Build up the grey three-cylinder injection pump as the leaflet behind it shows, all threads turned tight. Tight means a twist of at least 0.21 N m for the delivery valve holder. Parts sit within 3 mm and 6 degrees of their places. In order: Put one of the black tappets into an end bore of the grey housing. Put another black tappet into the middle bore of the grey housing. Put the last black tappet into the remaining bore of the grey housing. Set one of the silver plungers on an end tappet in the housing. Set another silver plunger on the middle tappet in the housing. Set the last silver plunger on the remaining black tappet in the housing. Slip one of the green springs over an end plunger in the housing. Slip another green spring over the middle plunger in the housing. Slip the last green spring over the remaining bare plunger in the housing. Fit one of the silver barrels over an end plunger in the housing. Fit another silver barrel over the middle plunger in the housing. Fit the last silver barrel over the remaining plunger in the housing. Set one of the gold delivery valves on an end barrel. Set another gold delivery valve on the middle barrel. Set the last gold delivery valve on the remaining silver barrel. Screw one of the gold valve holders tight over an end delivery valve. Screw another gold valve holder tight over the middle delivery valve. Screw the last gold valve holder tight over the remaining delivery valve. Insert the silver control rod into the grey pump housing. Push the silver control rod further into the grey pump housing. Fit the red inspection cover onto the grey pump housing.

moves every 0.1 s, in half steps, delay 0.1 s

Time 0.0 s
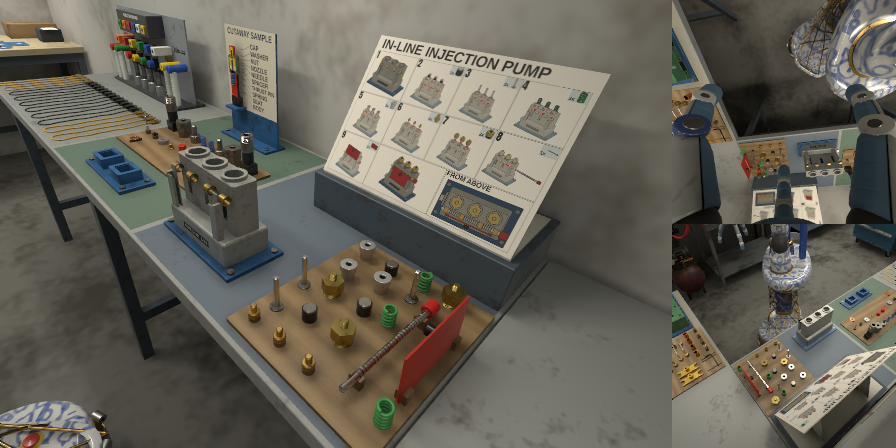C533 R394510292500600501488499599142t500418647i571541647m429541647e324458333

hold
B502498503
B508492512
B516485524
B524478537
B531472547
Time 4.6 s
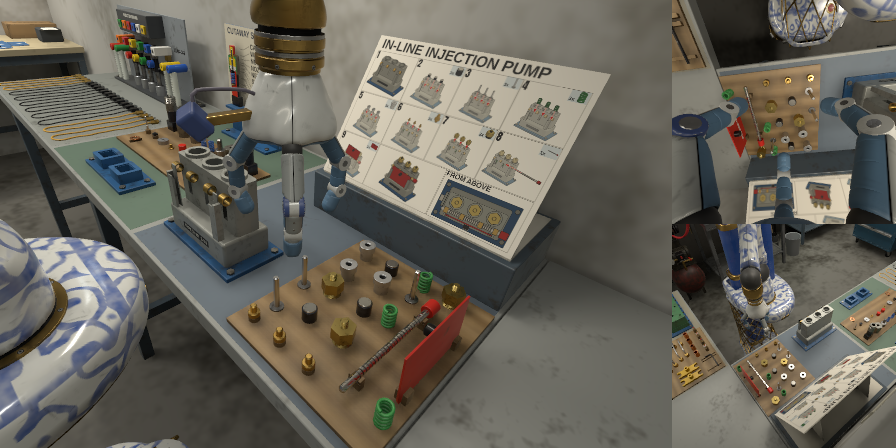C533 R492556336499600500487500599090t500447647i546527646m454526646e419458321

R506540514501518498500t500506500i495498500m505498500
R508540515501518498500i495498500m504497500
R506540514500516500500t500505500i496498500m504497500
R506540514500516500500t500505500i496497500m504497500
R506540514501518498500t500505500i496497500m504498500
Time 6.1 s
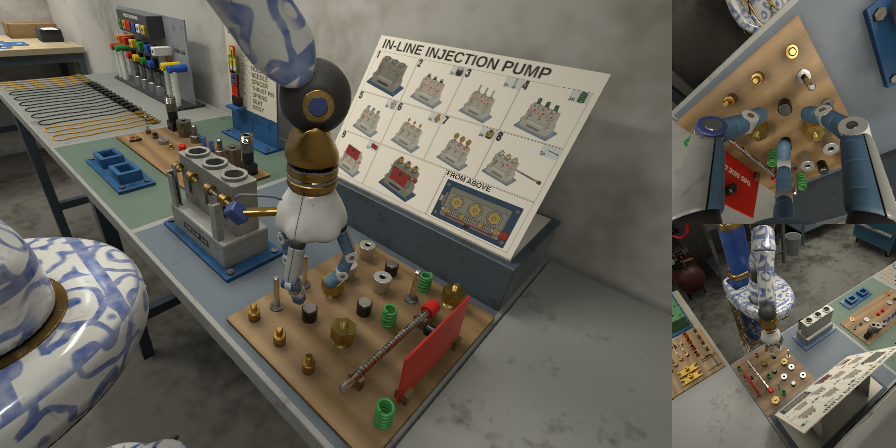C533 R497590348499600500537500593043t500471647i525514647m475514647e443466339

R501508503t500505499i494497498m506496498
R500500500500500500500t500512495i485491493m516491493
Rt500502499i498499499m502499499
R500500500t500497501i504502502m496502502
Rt500494503i507504504m493504504
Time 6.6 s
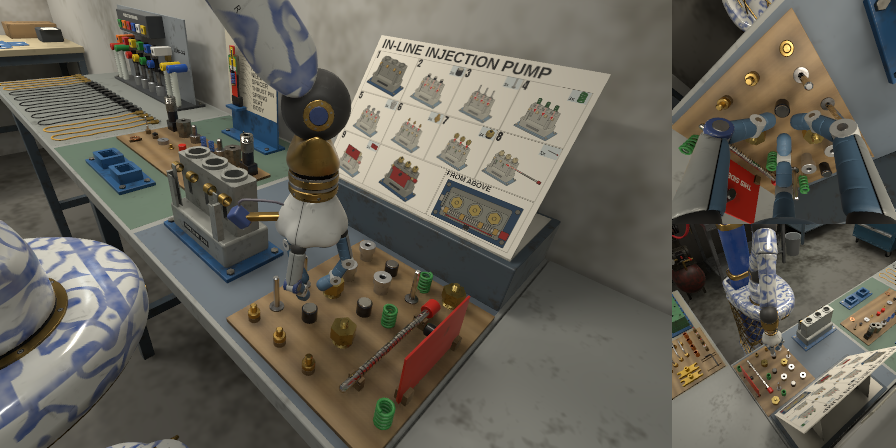C533 R497592349500600500539500592023t500479644i516510644m484509644e444467341

hold
hold
hold
R501524498500506500500
R503548497500510500500
R503548499
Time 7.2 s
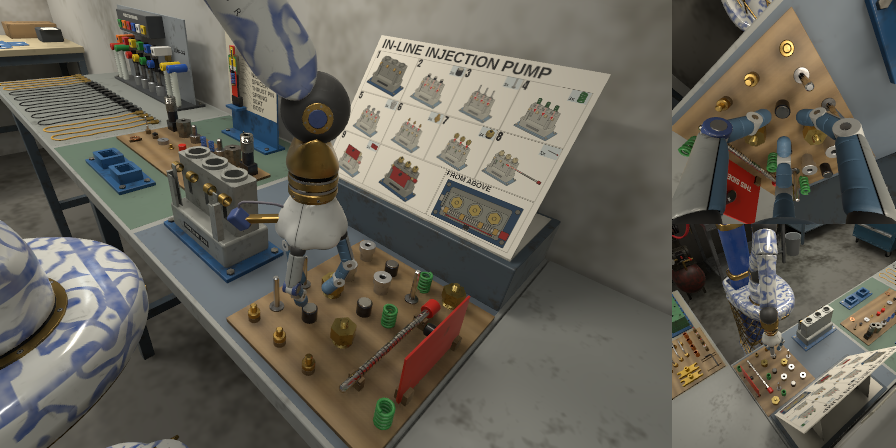C533 R497594348500600500540500592034t500475647i521512647m479512647e446468341

R501536498
R500520500
hold
hold
Rt500503500i497498500m503499500
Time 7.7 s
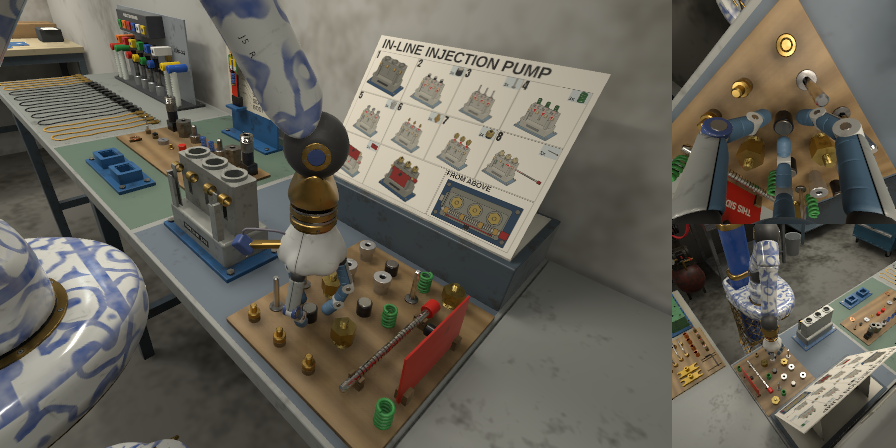C533 R498603348500600500543500590034t500475647i521512647m479512647e452472344

R500500500500502500500t500505500i496497500m505497500
Rt500505500i495497500
Rt500505500i495497500m505497500
Rt500501500i499499500m501499500
Rt500504498i495497497m506497497
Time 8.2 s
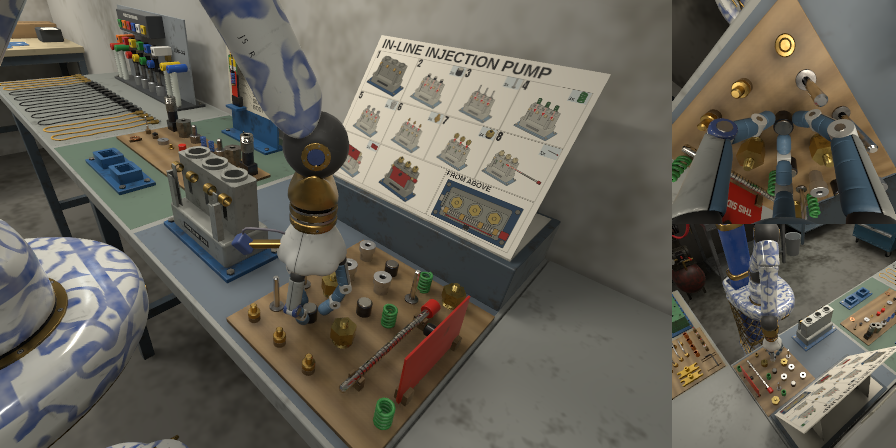C533 R498603348500600500543500590023t500480647i517509647m483510647e452472344

Rt500508497i490495495m510494495
Rt500510495i488493493m512493493
Rt500509496
Ri489493494m511494494
hold
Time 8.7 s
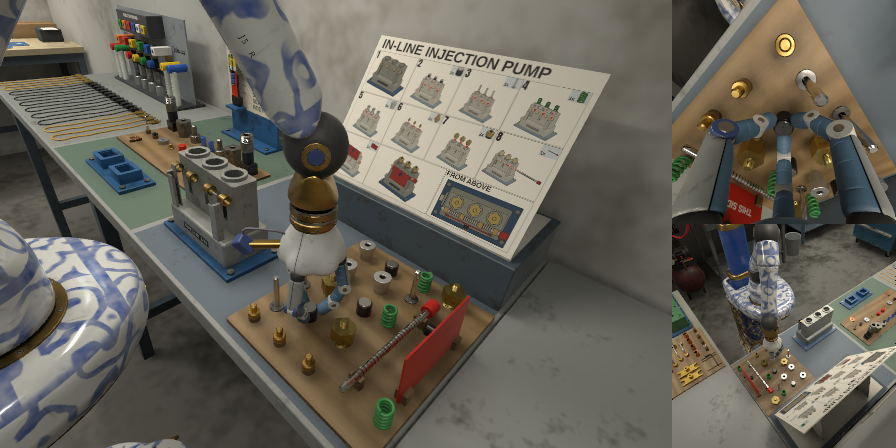C533 R498603348500600500543500590019t500482646i515509646m485508646e452472344

hold
R494466505
R488432511
R475420526
R465422539
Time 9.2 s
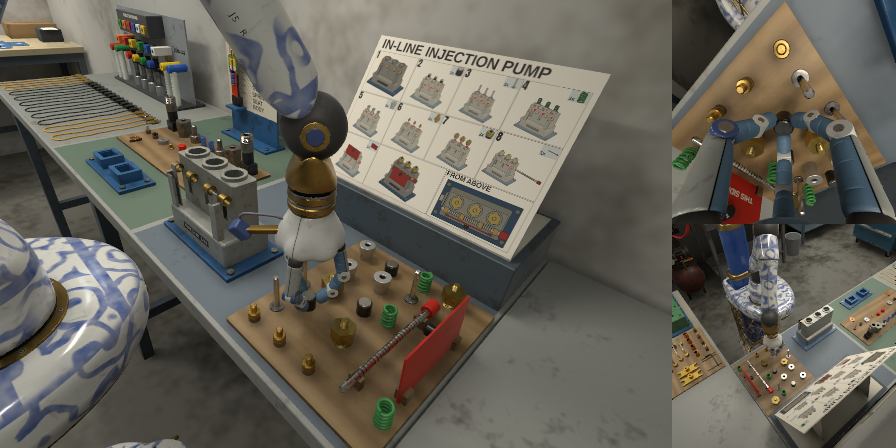C533 R497595350500600500543500590019t500482646i515508646m485509646e446469342

R460422546
R458420548
R457422550
R457426551
R453434557
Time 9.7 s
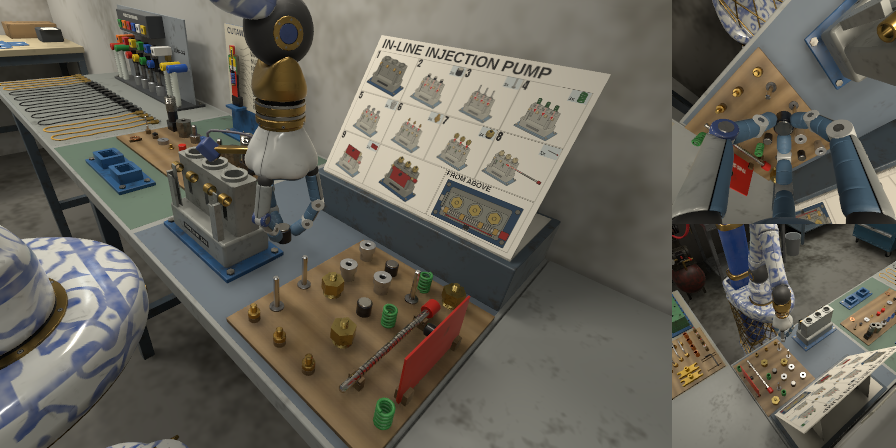C533 R486574362500600500543500590019t500482646i515508646m485509646e427460334

R447446563
R441462569
R438474573
R437486575
R436496577502500501500
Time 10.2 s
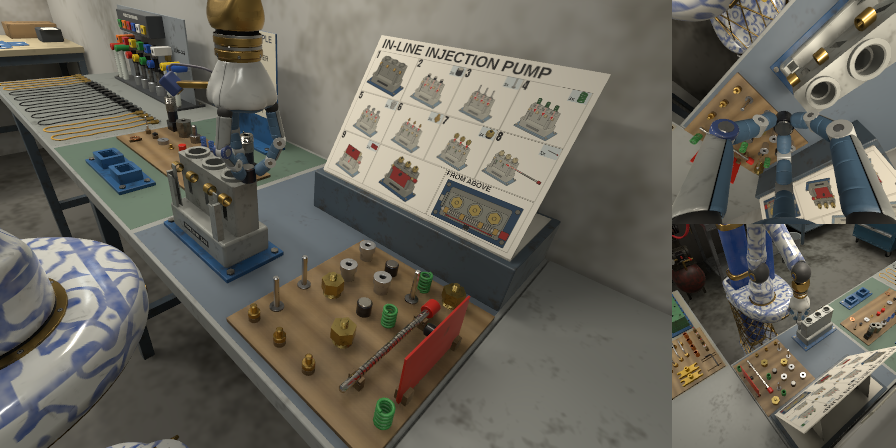C533 R470560379500600499543500590019t500482646i515508646m485509646e419458329

R436500578
R436500577
R436500577
R437500575
R448500559
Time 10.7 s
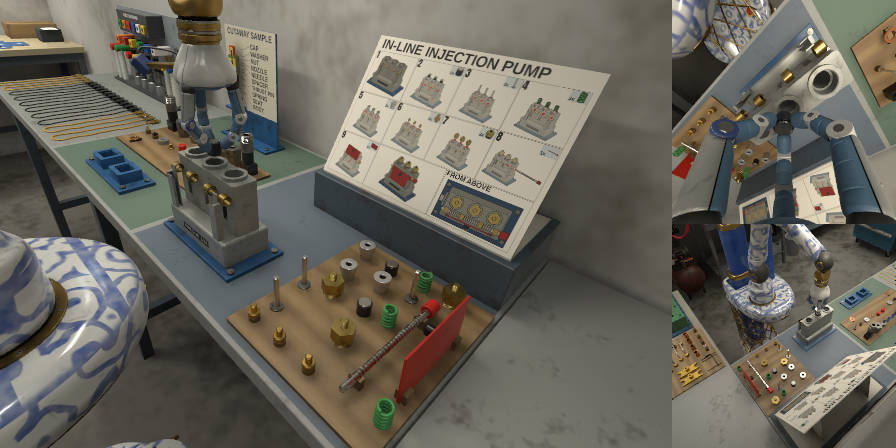C533 R452560400500600500543500590019t500482646i515508646m486509646e418459336

R464498541
R483498522
R493500508
R497500501t500509496i490494495m510493495
hold
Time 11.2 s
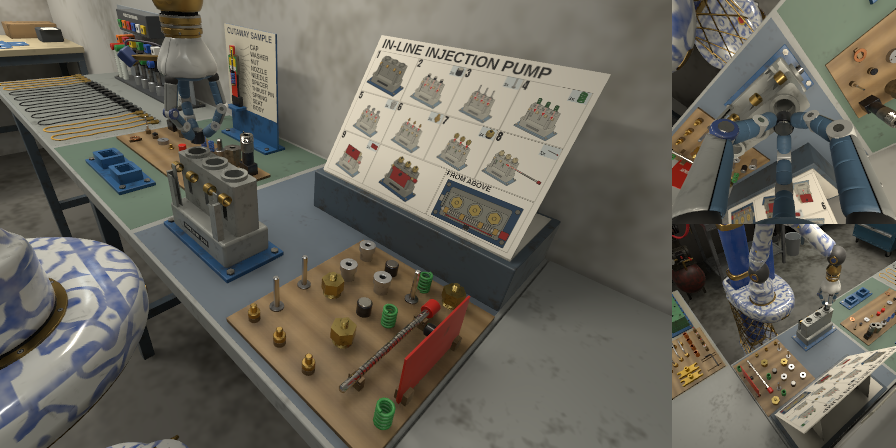C533 R444560410500600500543500590019t500482646i515508646m486509646e418461342

hold
hold
hold
R497512501
R493524502
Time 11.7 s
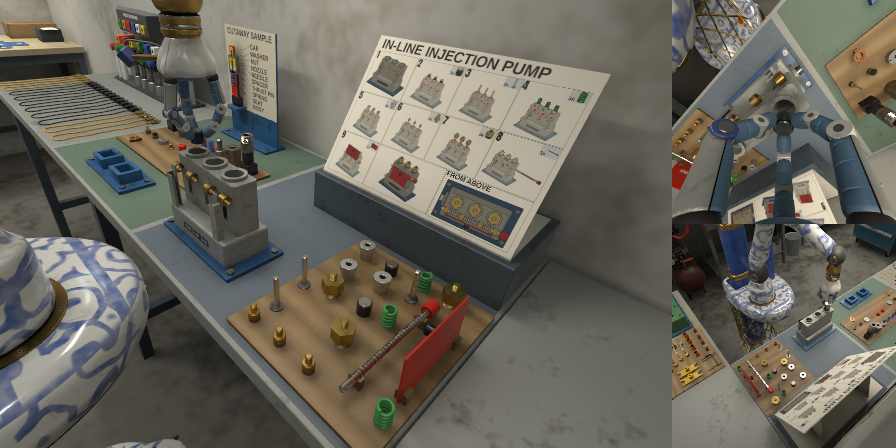C533 R443560410500600500543500590019t500482646i515509646m485508646e418461341

R496528501
R498524499
R500514500
hold
hold
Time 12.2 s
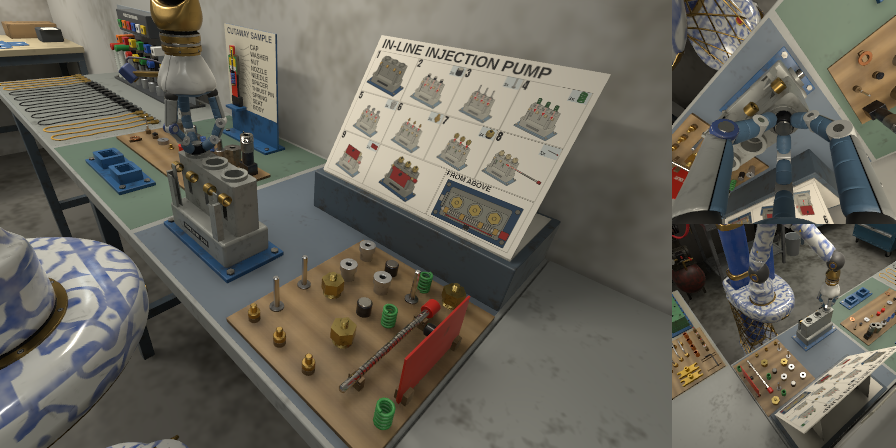C533 R442566410500600500543500590019t500482646i515509646m485508646e418462344

Rt500507497i493495496m508495496
Rt500502499i497498499m503498499
Rt500499500i501500500m499500500
Rt500499500i501501500m499501500
Rt500498500i501501500m498501500
Rt500498500i502501500
Rt500498500m497502500
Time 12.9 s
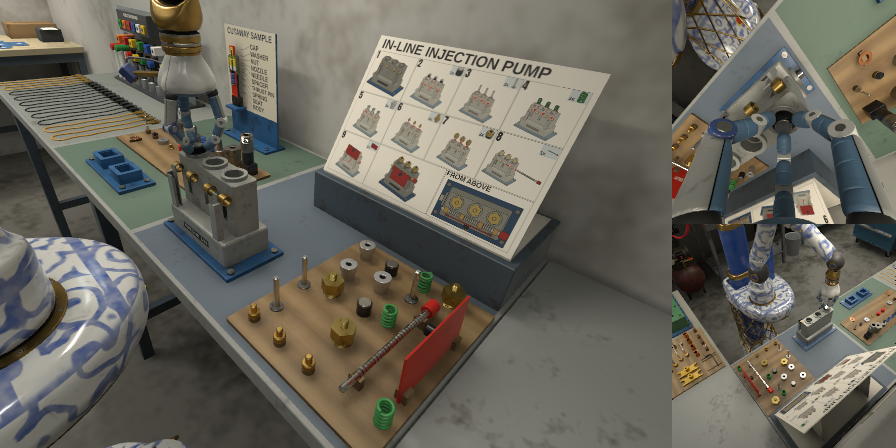C533 R443566411500600500543500590023t500480646i517510646m483509646e418462344

Rt500498500i503501500
Ri502501500
Rm499501500
Rt500499500m499501500
Ri501501500
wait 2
R526488489500504500500t500498500i502501500m498501500
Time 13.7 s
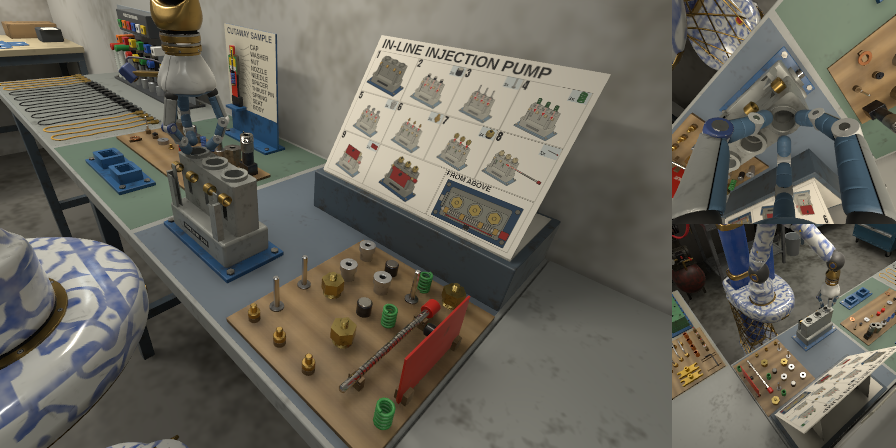C533 R443566411500600500543500590031t500477646i520512646m480512646e418462344

R553478477500510500500
R577484467500514500500
R591496463500516500500
R598500461500518500500e520506510
R600498462500518500500
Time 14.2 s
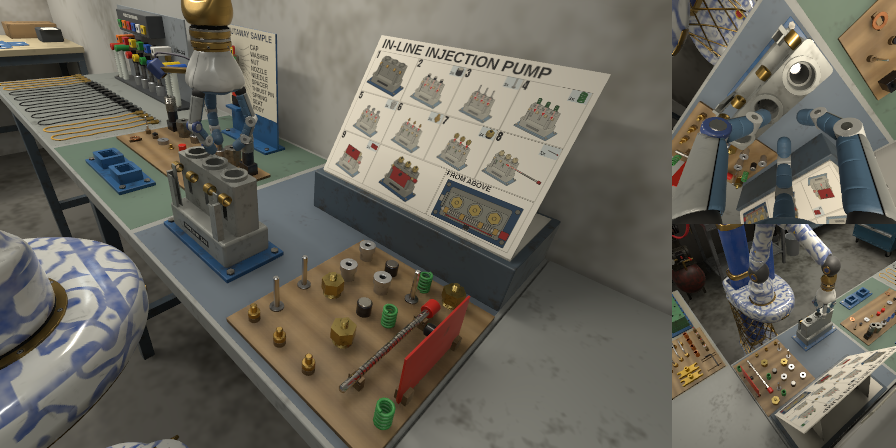C533 R458563404500600500552500586035t500475646i522513646m478513646e421461342

R598498461498518499500
R600500460499518497500
R600504460501518498500
R599508459501520498500
R597520463499520497500
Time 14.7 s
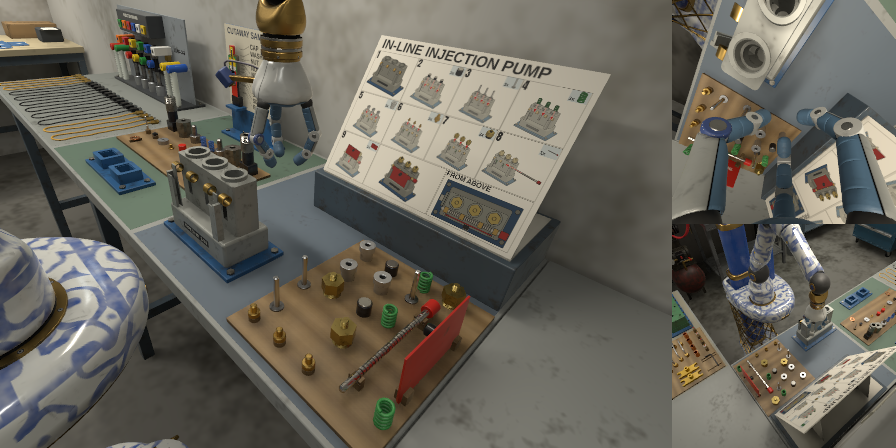C533 R486563394499600500566500575035t500475646i522513646m478513646e430464347

R593534464500520500500
R586548466500518500500
R581558469501518498500
R576566471501518498500
R572572472501518498500
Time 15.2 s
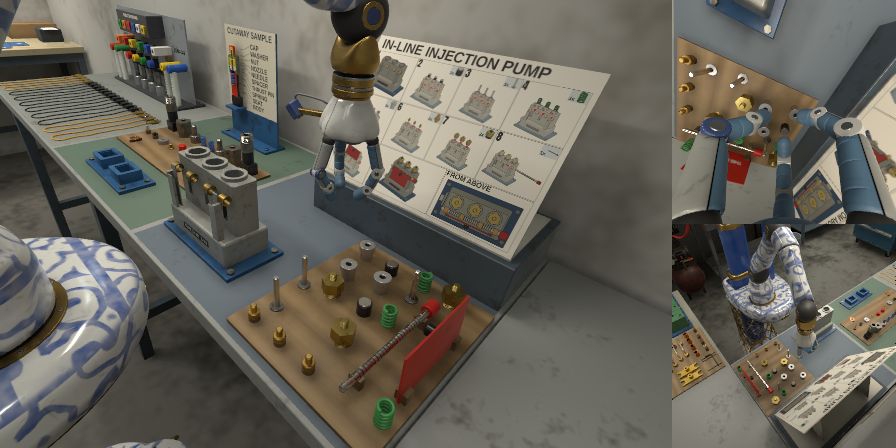C533 R511574384499600500579501562035t500475646i522513646m478513646e446473354

R571576474501518498500
R567572475501518498500
R555558479501514498500
R540542485501510498500
R521524492501506498500
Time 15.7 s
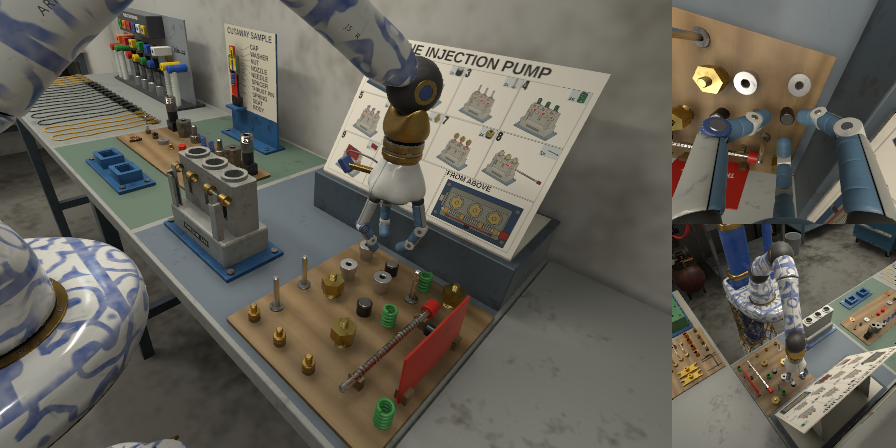C533 R530593377499600500588501548035t500475646i522513646m478513646e463488358

R507508498
R500500500
hold
hold
hold
hold
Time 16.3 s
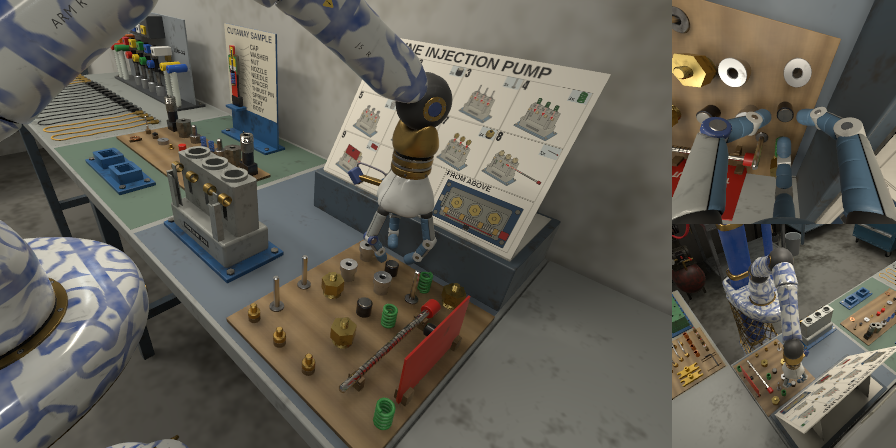C533 R533596376500600500589500546035t500475646i522513646m478513646e466490358

R501512503500496500500
R501526504500492500500
R499530502
R498524499500498500500
R500512500
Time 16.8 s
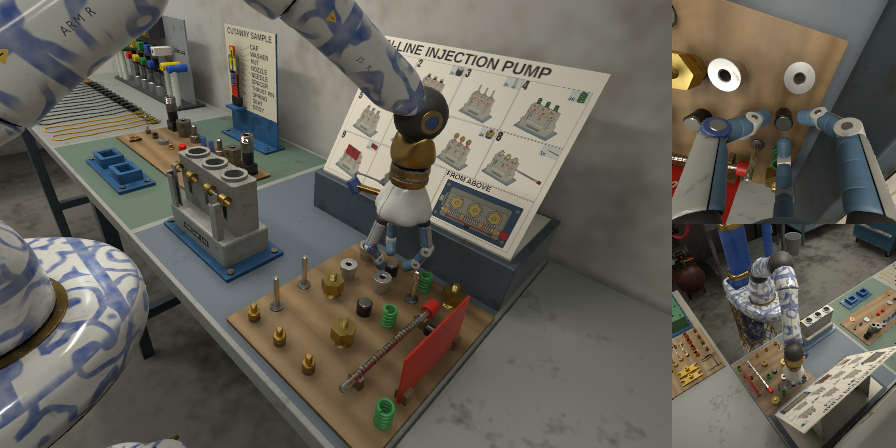C533 R533601377499600500587500549035t500475646i522513646m478513646e467493358

hold
R500500500
Rt500502500i498499500m502499500
Rt500508500i493496500m504498500
Rt500504500i496498500m504498500
Rt500504500i496498500m504498500
Rt500504500i496498500m504497500
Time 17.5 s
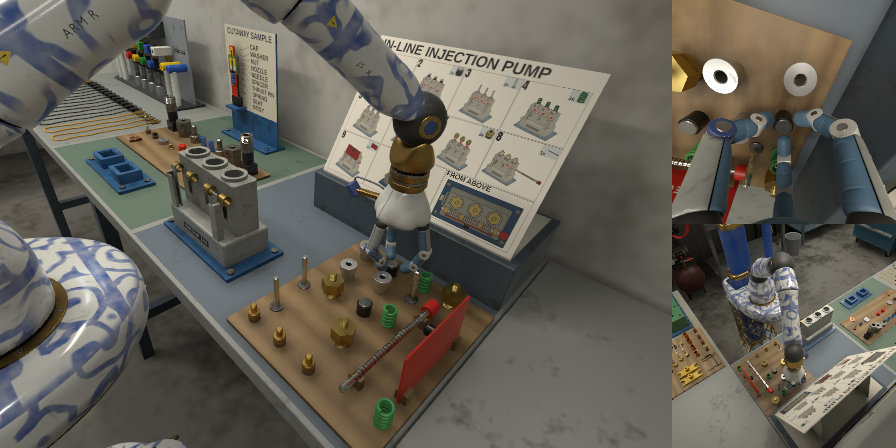C533 R533602377500600500587500549026t500480646i518510646m481511646e468493359

Rm504497500
Rt500501499i498499499m502498499
Rt500504497i494496496m507496496
Rt500508496i489493494m511494494
Rt500509496m511494494
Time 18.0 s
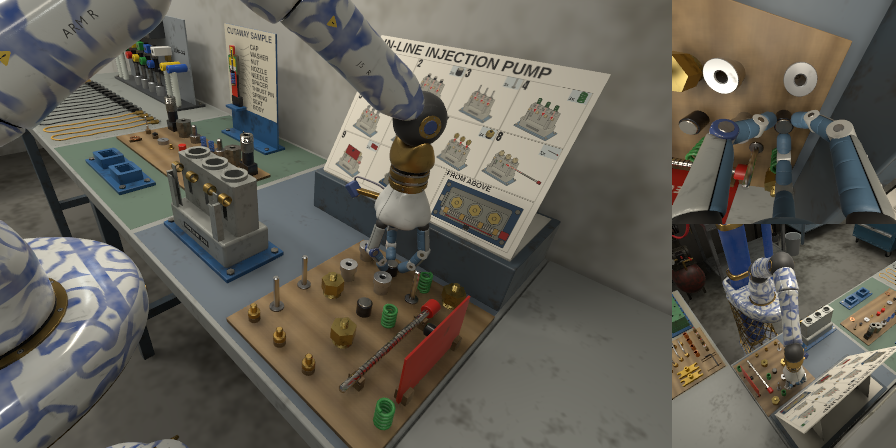C533 R533602377500600500587500549020t500482646i515509646m484509646e468493359

hold
hold
R489468503
R472436508
R447428515
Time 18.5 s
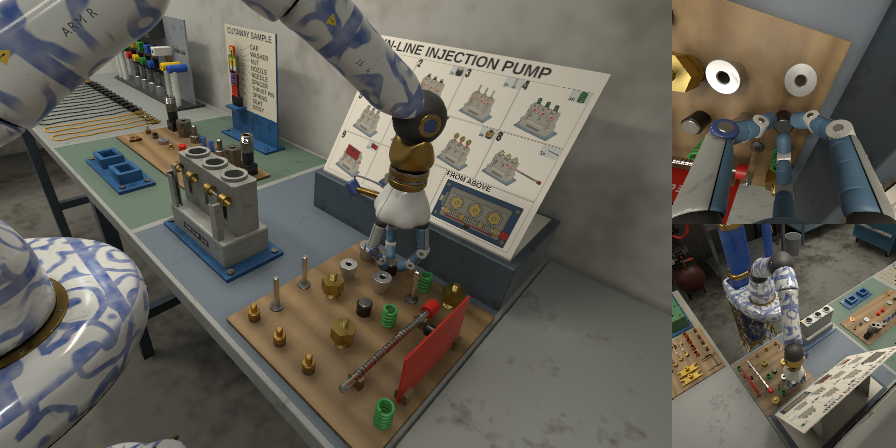C533 R532600377500600500587500549019t500483646i515508646m485509646e466492358

R426438523
R414440526
R414440526
R415440524
R414440526
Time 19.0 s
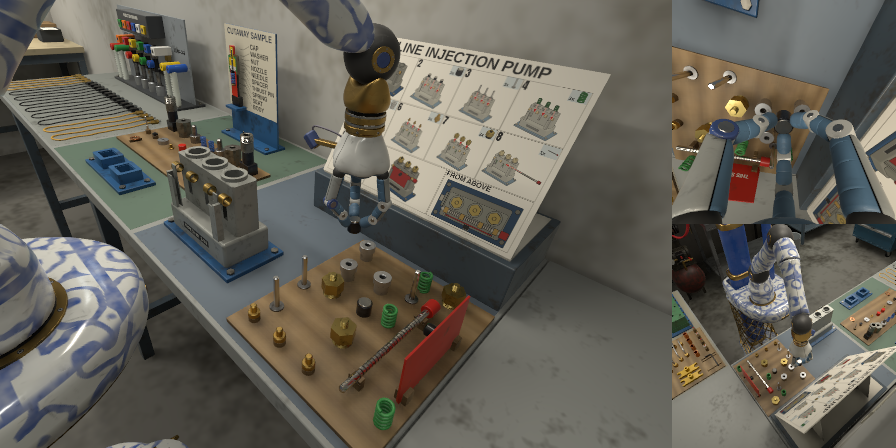C533 R512582383500600501587499549019t500483646i515508646m485509646e448475355

R413440525
R413442525
R410448526
R409456528
R405464529
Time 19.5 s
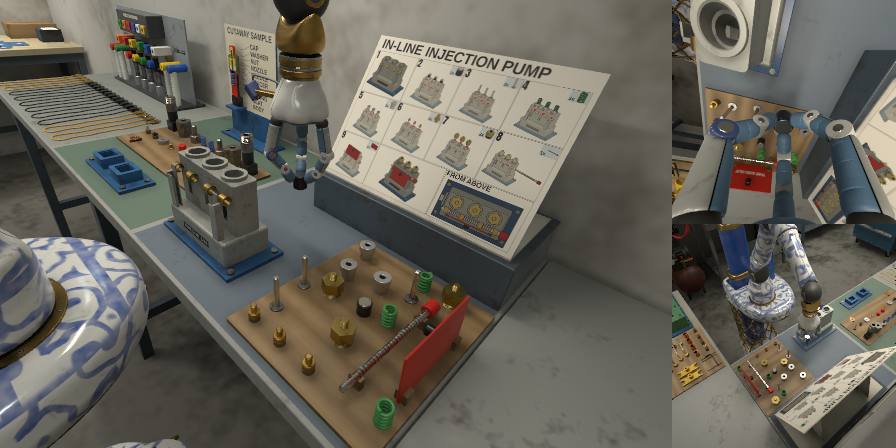C533 R488566389500600500587499549019t500483646i515508646m485509646e430464347

R401474530
R400484532
R403492530
R419498523
R442500518
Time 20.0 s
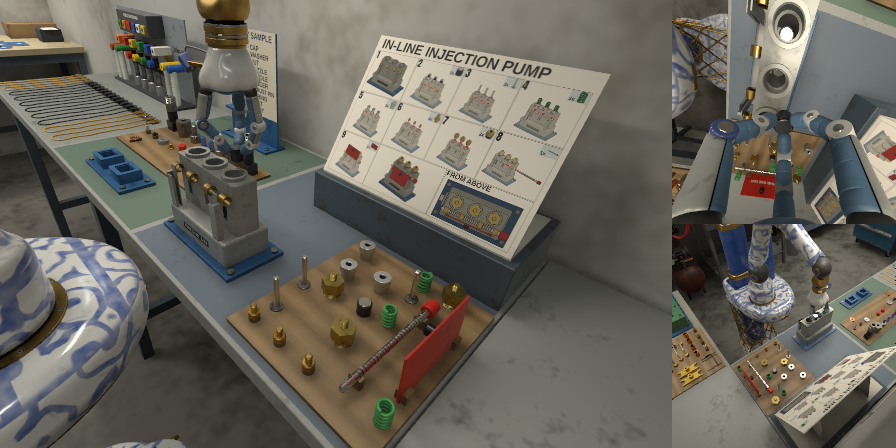C533 R461560397500600500587500549019t500483646i515508646m485509646e419460338

R469500511
R488500505
hold
hold
hold
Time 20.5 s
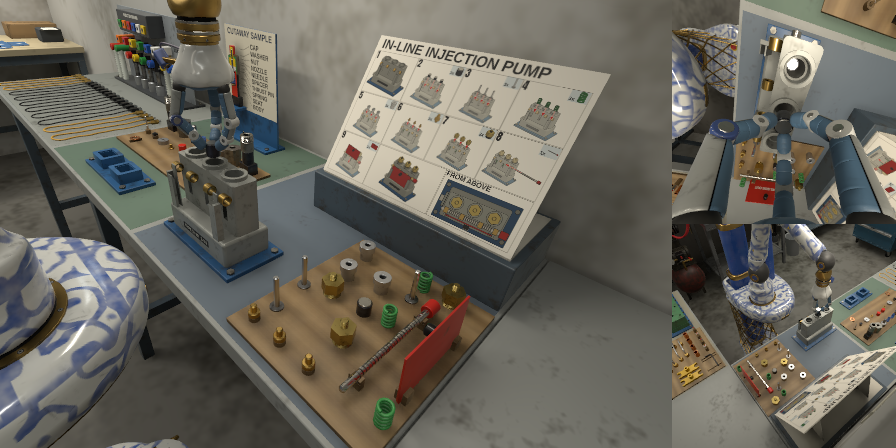C533 R453560400500600500587500550019t500483646i515508646m485509646e417459337

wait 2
R502510501
R502522501
R502526501
R502524501
R500514500
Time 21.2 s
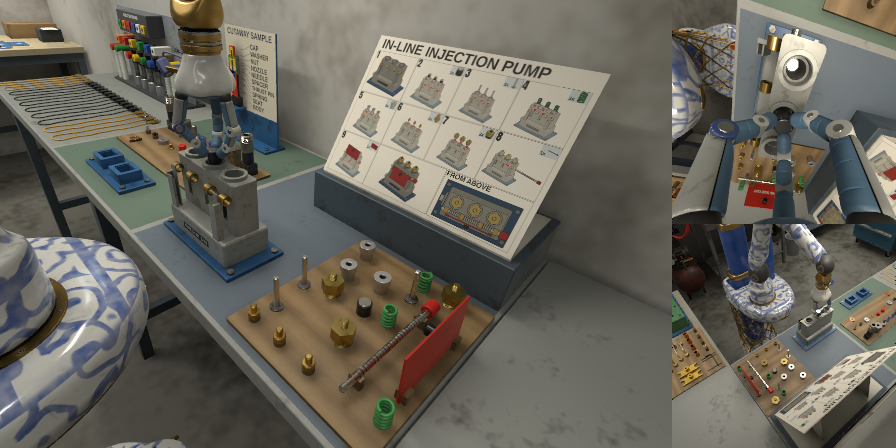C533 R453564400500600500587500549019t500483646i515508646m485509646e418460339

hold
hold
hold
Rt500506498i492495496m507495497
Rt500502499i497498499m502498499
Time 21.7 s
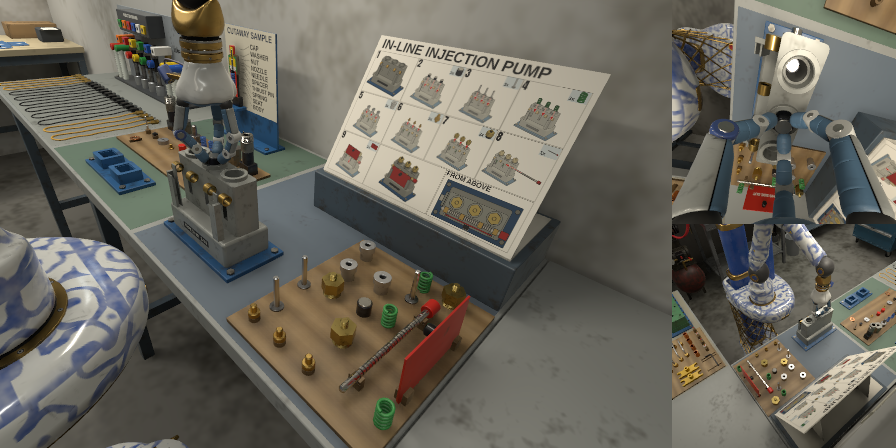C533 R453566400500600500587500549019t500483646i515508646m485509646e418460340

Rt500499500i501500500m500501500
Rt500499500i501501500m499501500
Rt500498500i502501500m499501500
Rt500496500i504503500m496502500
hold
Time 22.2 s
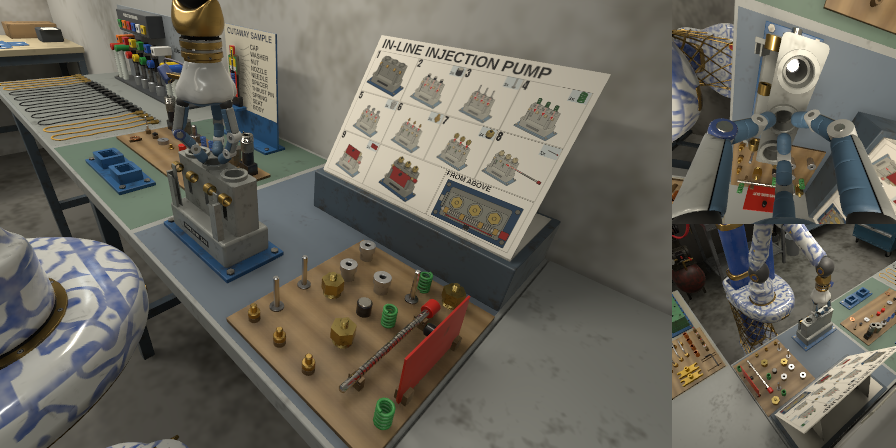C533 R453566400500600500587500549023t500480646i516509646m483510646e418460340

Rt500497500i503502500
Ri502501501m498501501
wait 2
R522488484500494500500t500498501i501501500m498501500
R544478466500488500500
R565484451500484500500i501501500
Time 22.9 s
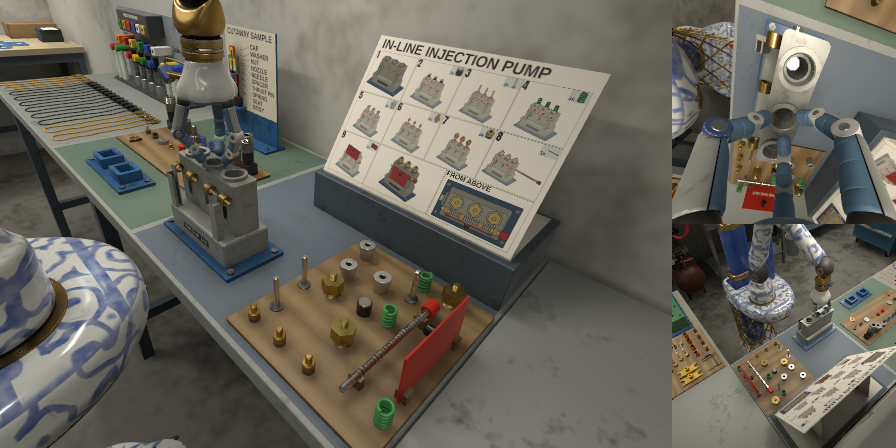C533 R455565399500600500586500551032t500476646i520512647m479512647e419460339

R577496442498480499500
R584500438499478497500
R584500438501478498500
R585500436500478500500
R582504438498478499500
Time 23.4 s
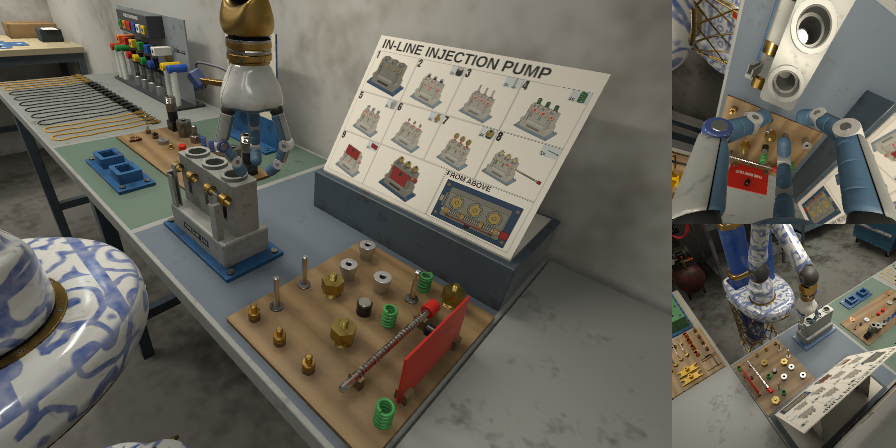C533 R476563383500600501575500566034t500475647i521513647m478513647e423460336

R581516441499478497500e531512522
R579530441499476497500
R574544445498476499500
R569558448498476499500
R562568456501476498500
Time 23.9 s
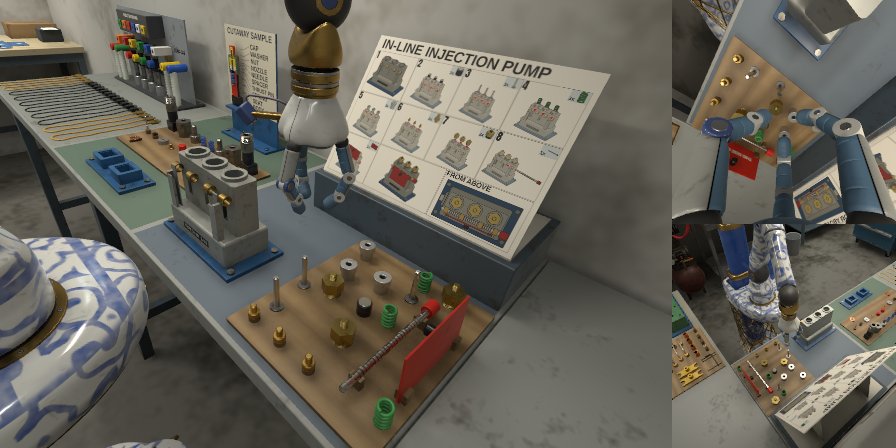C533 R498569367499600500559500581034t500475647i521513647m478513647e434464342

R556574461501478498500
R556578461501478498500
R552576462499478497500
R541562469499482497500
R530546478501488498500
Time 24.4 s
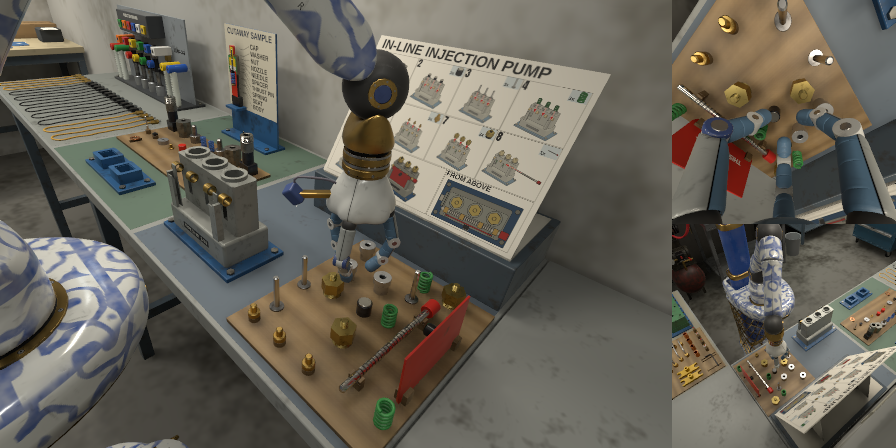C533 R515590355499600500540500592034t500475647i521513647m478513647e453474346

R518524491501494498500
R505508497
R500500500
hold
R500500500
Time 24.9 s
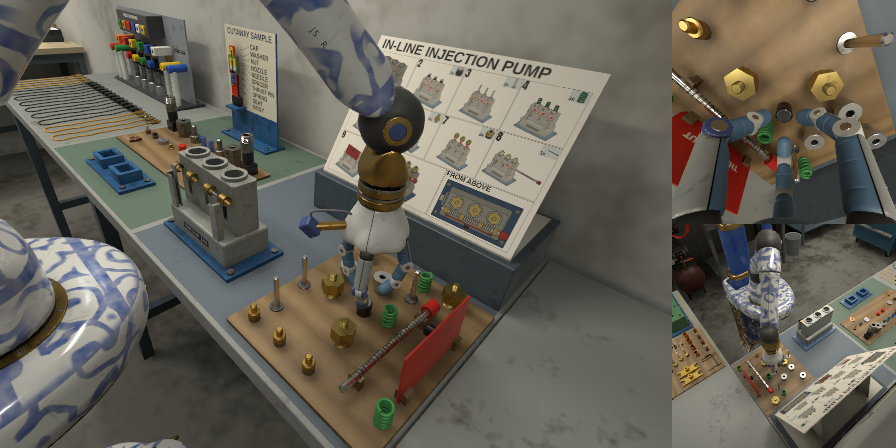C533 R519596352500600500535500594034t500475647i521513647m478513647e459478346

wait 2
R500512500
R500526500
R500530500
R501524498
R499514497
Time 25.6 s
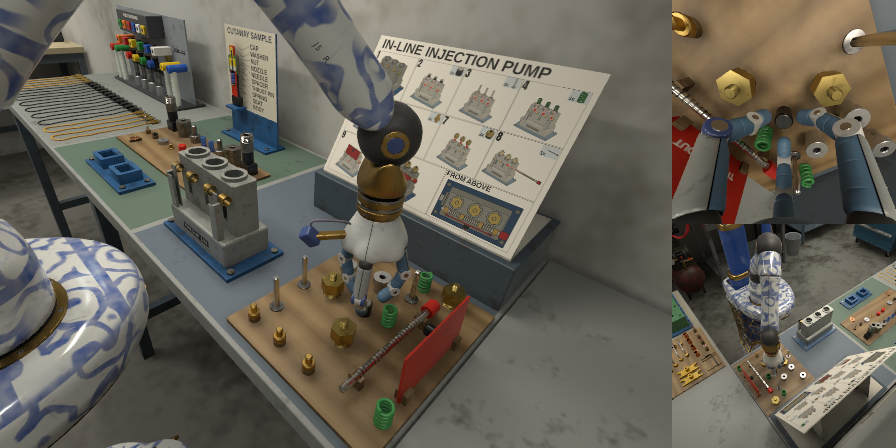C533 R519601352500600500535500594034t500475647i521513647m478513647e461480347

R500504500
hold
Rt500504500i497498500m503499500
Rt500506500i495497500m504497500
Rt500506500m504497500
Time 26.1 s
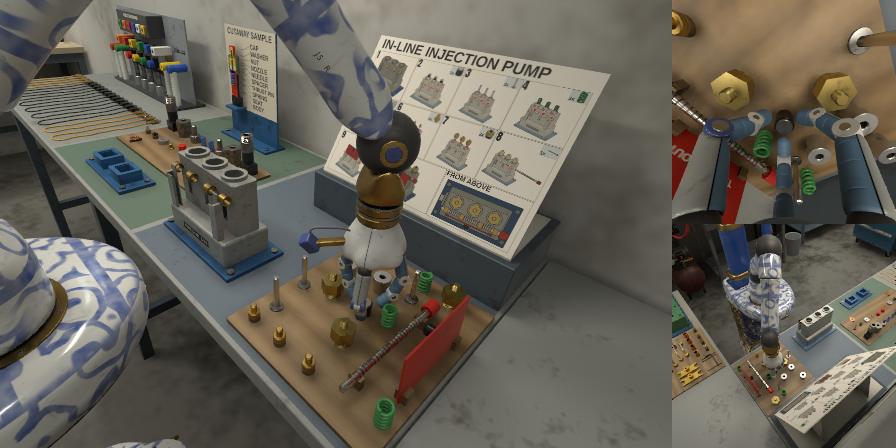C533 R519602352500600500535500594031t500477647i520512647m479512647e462481347

Rt500506500i495497500m504497500
Rm505498500
Rt500503498i496498498m503499498
Rt500506496i492495495m506497496
hold
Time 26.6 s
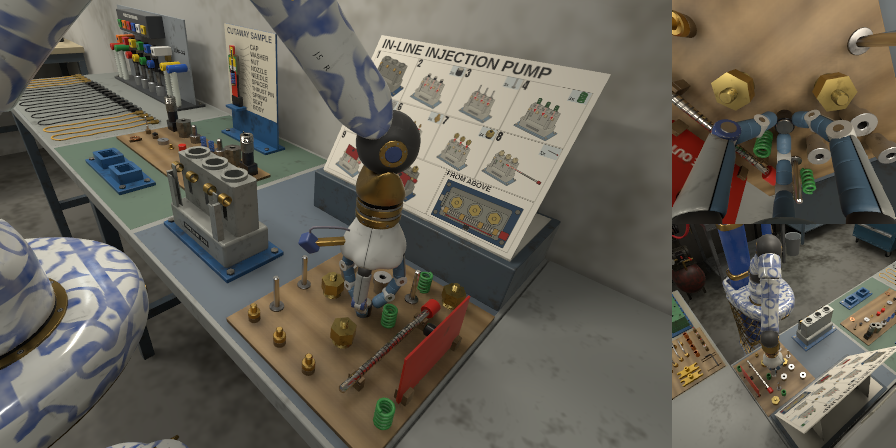C533 R519602352500600500535500594021t500482647i516510647m484509646e462481347

Rt500506497i493494496m506496497
Ri493494496
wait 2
R492466506
R479434512
R459428525
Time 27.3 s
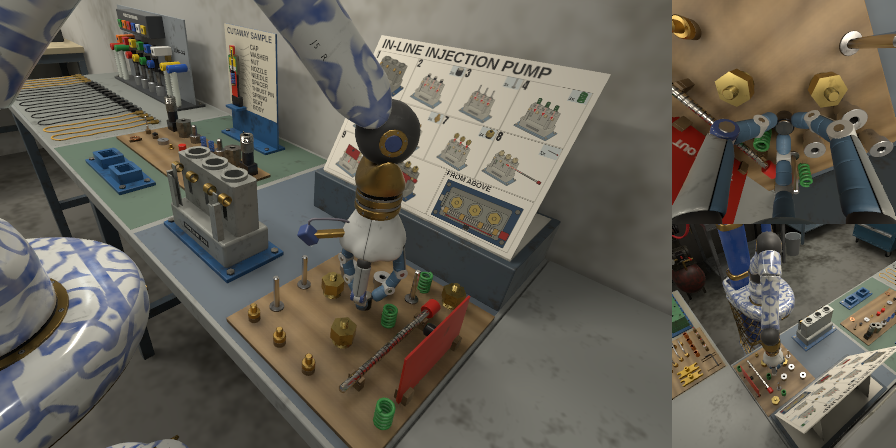C533 R518597353500600500535500594020t500482646i515509646m484508645e460479347

R444432539t500507497i491494495m507497497
R436434545t500508497i490493495m508496497
R434434544t500509496i489492494m510495496
R434434544
R434434544
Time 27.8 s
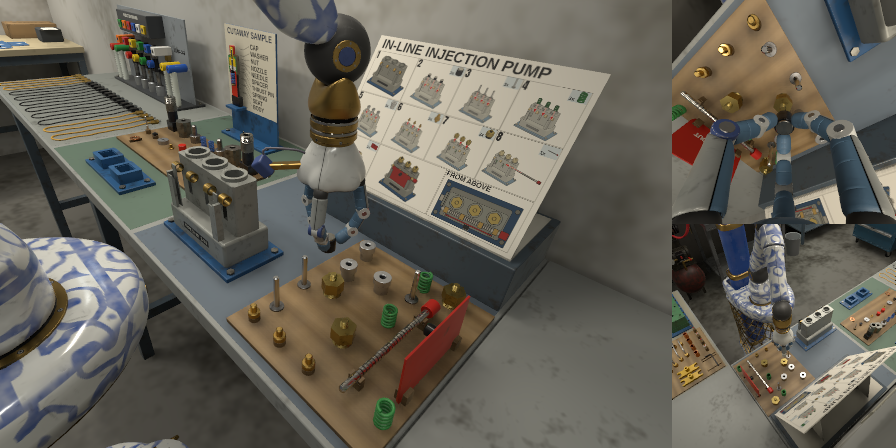C533 R502579364501600500535500594019t500483646i515509646m485508646e441467344

R431436546
R429442547
R428450551
R423460553
R420474557
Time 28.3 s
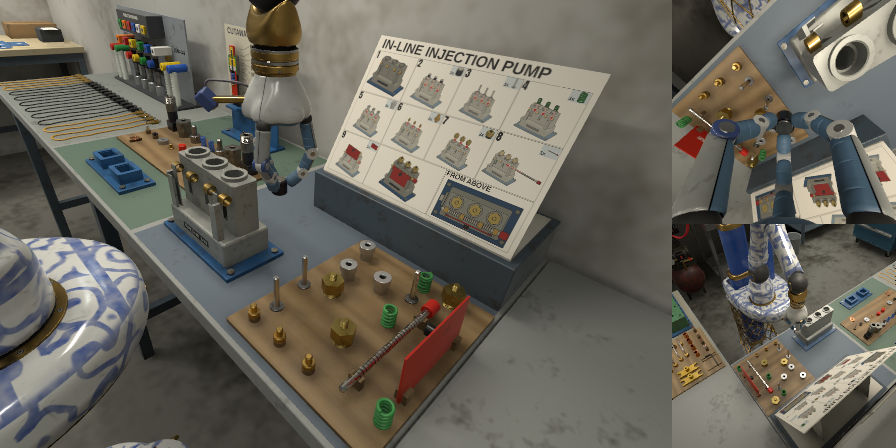C533 R482563377501600500535500594019t500483646i515509646m485508646e425460335

R420484557
R433492546
R453498531
R474500517
R489500507
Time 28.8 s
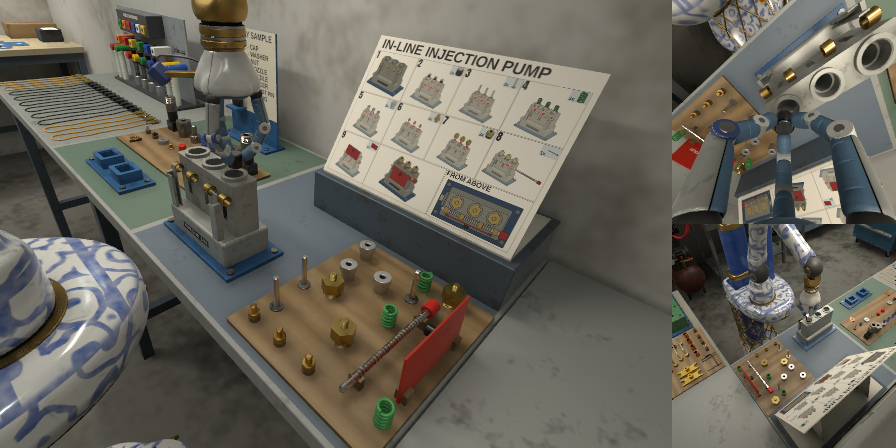C533 R464560388501600499535500594019t500483646i515509646m485508646e419459332

hold
hold
R502500501502500501500
hold
hold
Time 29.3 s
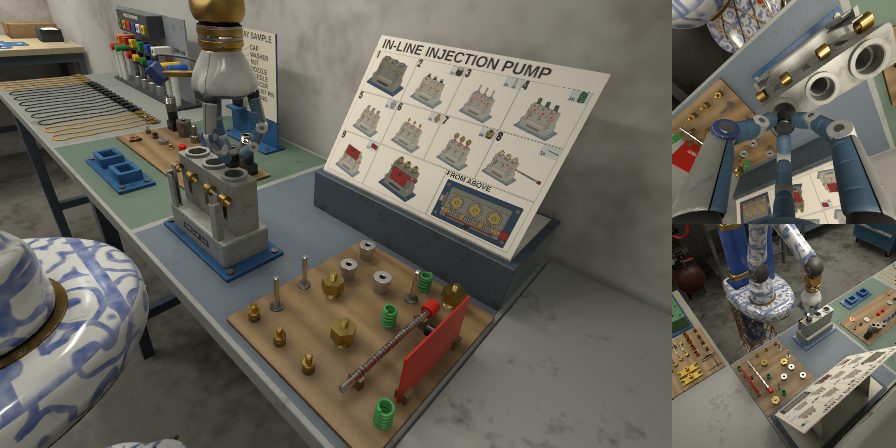C533 R464560389500600500535500594019t500483646i515509646m485508646e419459332

R499510502
R501522503i490491494m509495496
R501526503
R502524501
R500514500
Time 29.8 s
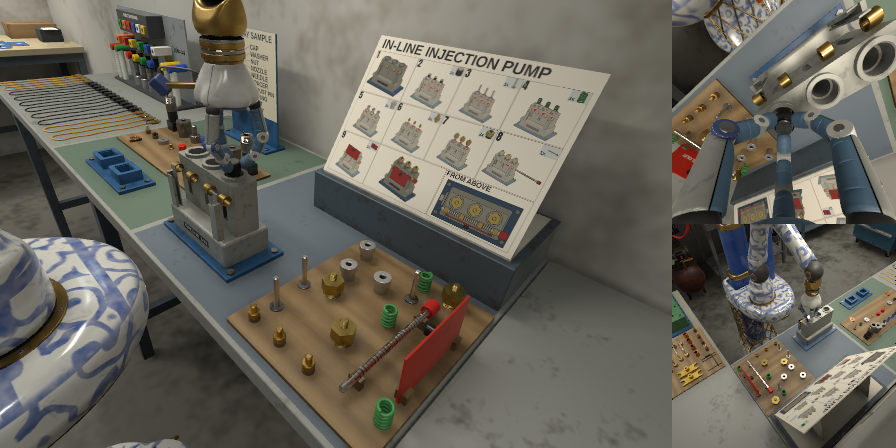C533 R464565389500600500535500594019t500483646i516509646m485508646e420459334

hold
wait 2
Rt500507497i492494496m506496497
Rt500502499i497498499m502499499
Rt500499500i501500500m499500500
Rt500499500i501500500m499501500
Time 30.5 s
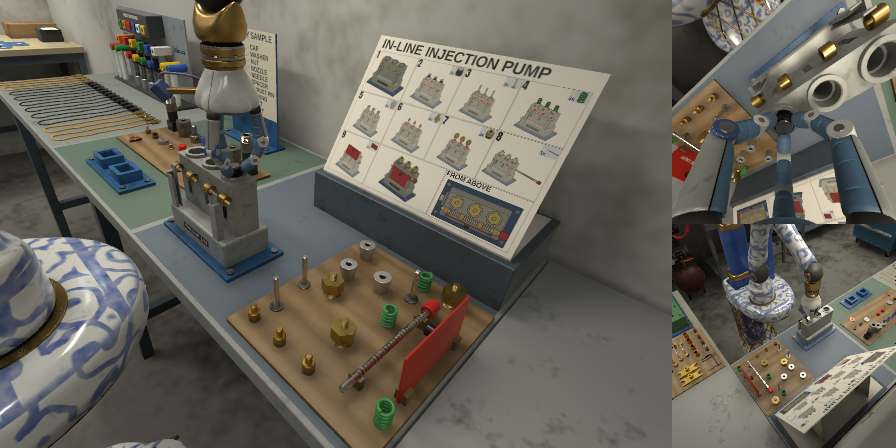C533 R464566389500600500535500594020t500482646i516509646m485509646e420460335

Rt500498500i501501500m499501500
Rt500498500i502501500m498501500
Rt500497500m497502500
Rt500497500i502501500
Ri502501500m498501500
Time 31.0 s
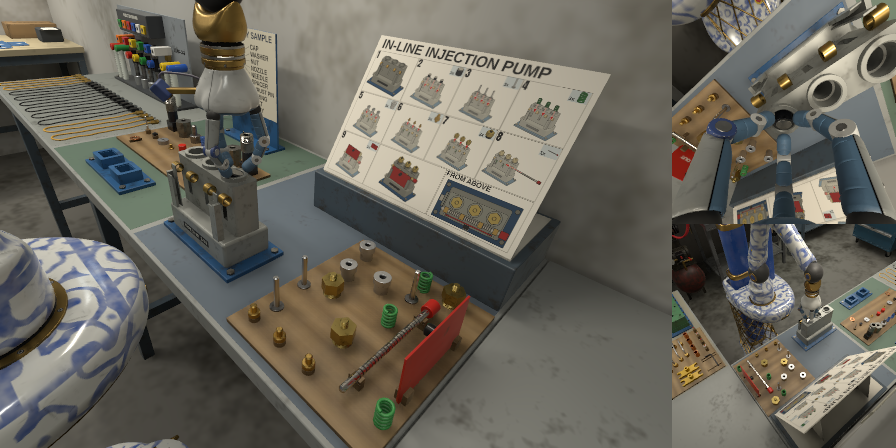C533 R464566389500600500535500594026t500479646i518510647m482510646e420460335

hold
Rm499501501
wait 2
R504494501
R506488502t500502500i497499500m503498500
R504492501t500505500i496498500m505497500
Ri496498500m505497500
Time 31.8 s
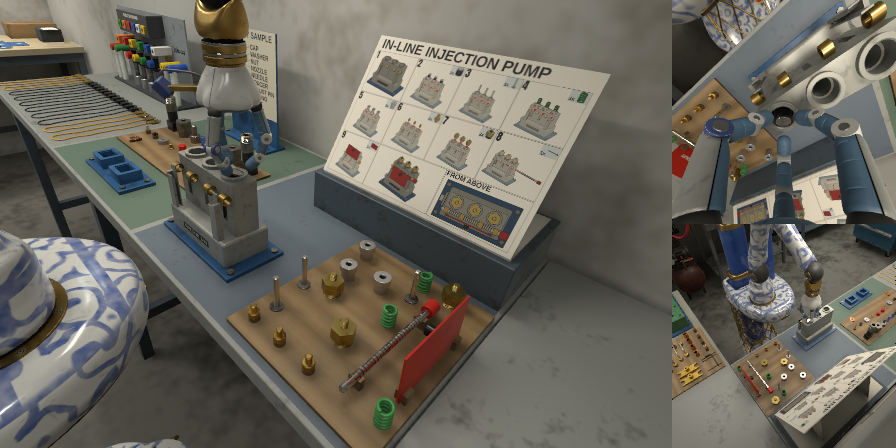C533 R465565390500600500535500594030t500477646i520511647m480512647e420460335

Rt500505500i496497500m505497500
Rt500505500i496497500m505497500
Rt500505500i495497500m505497500
Rt500505500i495498500m505497499
Rt500505500i495497500m505497499
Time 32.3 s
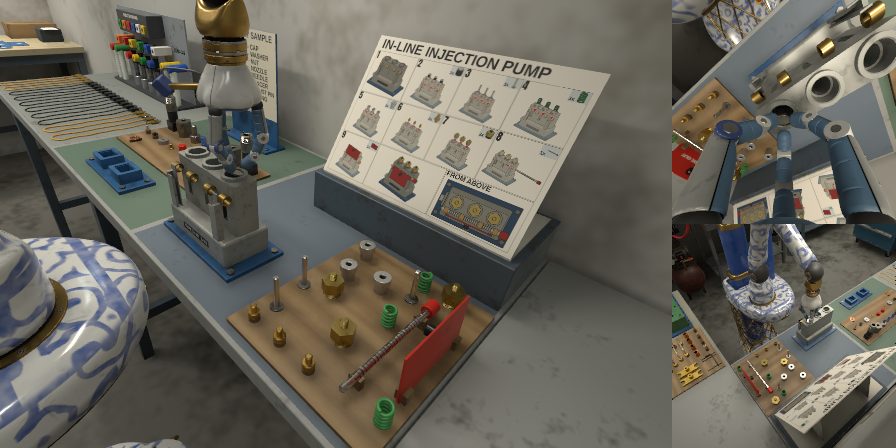C533 R465564390500600500535500594013t500485646i513507647m488507647e420460335

Rt500505500i495497500m505497500
Rt500505500i495497500
Rt500505500i495497500m504497500
Rt500501500i497499499m502498499
Rt500504497i493496496m507496496
